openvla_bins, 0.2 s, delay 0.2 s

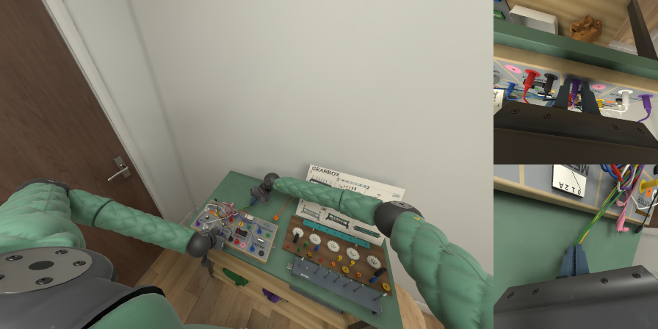R 30 231 980, -50 69 52, -87 -40 -30, 3. L -126 350 809, 26 25 93, -91 -26 32, 21. Camera 826, 0 -78 -63

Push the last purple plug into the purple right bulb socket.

128 128 128 128 128 128 0 128 128 127 128 128 128 36
